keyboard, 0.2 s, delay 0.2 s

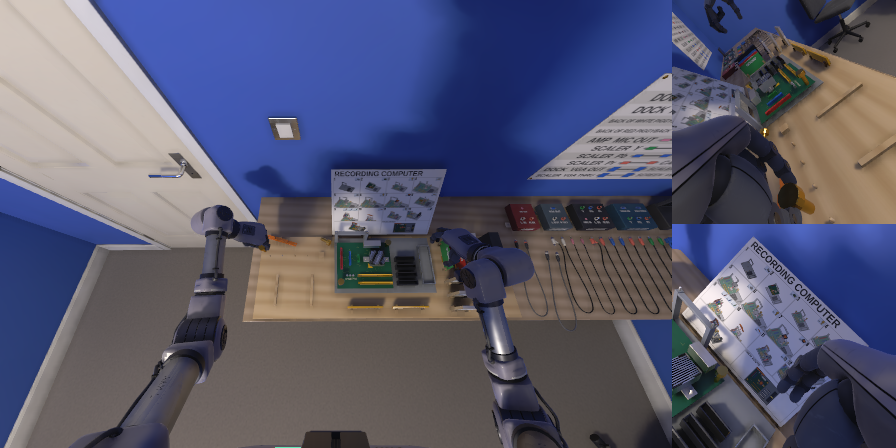R 331 680 212, 0 100 0, -26 0 97, 62, tips 15 8 124, 24 85 125, 5 85 125, -11 40 66, -27 38 59. L -277 800 267, 0 100 1, -100 0 -1, 8, tips 13 -30 124, 22 -62 125, 5 -45 63, -12 -42 56, -28 -39 51. Base. Head 0 66. Camera 926, 0 91 41, 100 0 0

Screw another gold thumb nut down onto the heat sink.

R> x1 L> r2 x8
